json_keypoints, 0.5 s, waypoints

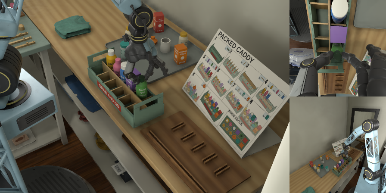R 502 -206 940, 5 -1 -100, 98 -18 5, 19, tips 0 -23 175, 30 95 176, 0 19 177, -30 94 177. Base. Camera -224 -967 1778, 52 53 -67, 72 -70 0
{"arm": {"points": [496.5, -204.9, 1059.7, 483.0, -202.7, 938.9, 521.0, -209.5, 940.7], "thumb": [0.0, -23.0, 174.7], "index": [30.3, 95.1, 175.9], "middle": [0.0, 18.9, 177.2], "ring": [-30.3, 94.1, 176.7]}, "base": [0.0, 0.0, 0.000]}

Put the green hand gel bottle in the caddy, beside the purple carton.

{"arm": {"points": [496.0, -204.1, 1030.1, 489.9, -203.3, 909.7, 513.6, -207.6, 910.9], "thumb": [0.0, -0.9, 165.5], "index": [30.3, 94.8, 176.0], "middle": [0.0, -14.6, 160.0], "ring": [-30.3, 94.0, 176.8]}, "base": [0.1, 0.0, 0.000]}
